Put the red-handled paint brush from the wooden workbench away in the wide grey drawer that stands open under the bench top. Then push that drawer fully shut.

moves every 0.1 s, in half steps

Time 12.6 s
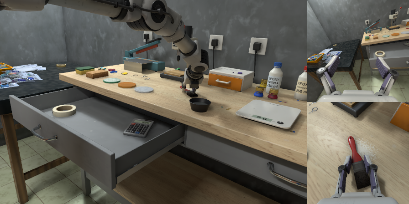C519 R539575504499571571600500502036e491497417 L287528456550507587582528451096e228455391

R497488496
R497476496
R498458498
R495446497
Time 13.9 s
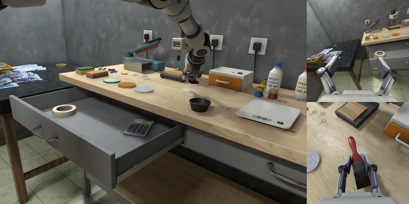C519 R539560504499571571600500502035e495482413 L287528457550507587582528451096e228455391

R490490490500506502500
R480486477500510502500
R470482467503514504500
R460478456502518502500
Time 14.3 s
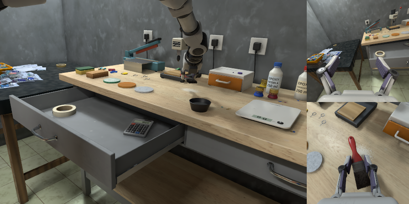C519 R537559502501570571600501497035e498474408 L287528457550507587582528451096e228455391

R455478451502522502500
R458482456502520500500
R465492463498516500500
R473496470498512500500
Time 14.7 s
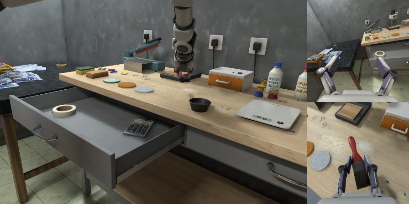C519 R529555493511569571599501483035e505467396 L287528456550507587582528451096e228455391

R475494474500512500500
R471490471502516500500
R458490454502528498500
R443490437500538498500
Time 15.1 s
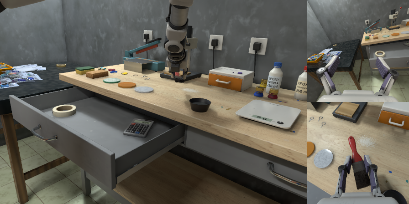C519 R525555489518569570597501475035e508466389 L287528457550507587582528451096e228455391

R433490426496542499500
R428492421492544499500
R425496417490544500500
R422498414490546500500
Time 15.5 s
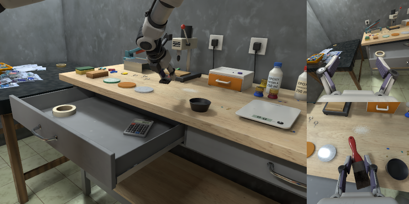C519 R511553473538571559585499447035e510465383 L287528456549507587582528451096e228455391

R422500410490546502500
R419502408490546502500
R417508407490546502500
R417520409490546502500
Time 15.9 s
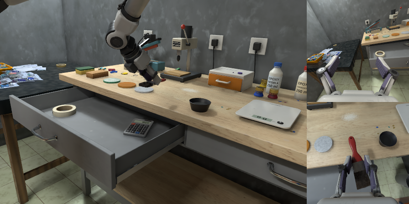C519 R496554457552574543566497425035e502455394 L287528456549507587582528451096e228455391

R420540412490544504500
R429564419490544502500
R442590433490544502500
R459610450494544499500
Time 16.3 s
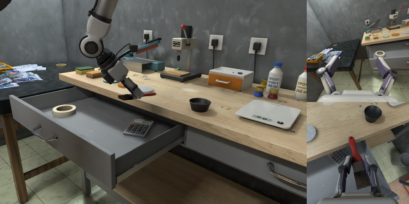C519 R482564442561575524542494410035e476450420 L287528456549507587582528451096e228455391

R477622470499544496500
R489628482507542495500
R497630492511536494500
R497624494511528496500
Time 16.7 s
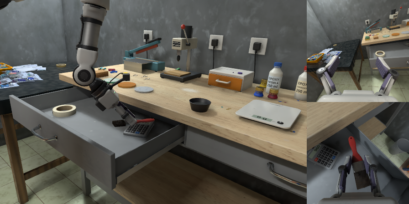C519 R479588439569572508516495401035e453471439 L287529457549507587582528451096e228455391

R499614496508518497500
R499598496506508499500
R500576498504502499500
R500556498
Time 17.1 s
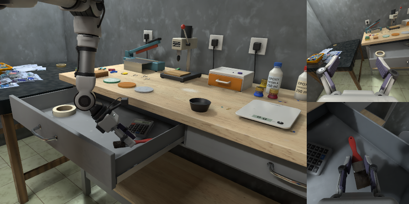C519 R479607438571570505508499400035e444491443 L287529457549507587582528451096e228455391

R500536500
R502522498500500500524
R502510498
hold
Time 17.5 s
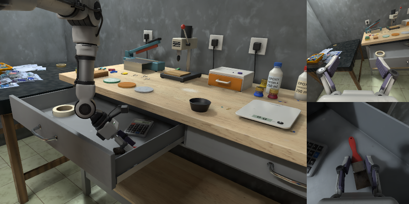C519 R479613438571570505507499400053e442496443 L287529456550507587582528451096e228455391

hold
hold
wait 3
R502500500
R504502499
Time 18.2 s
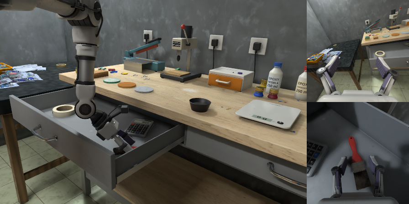C519 R479613439571570505507499400059e442496443 L287529456550507587582528451096e228455391

hold
R502500500
hold
hold
R500484498502500502500
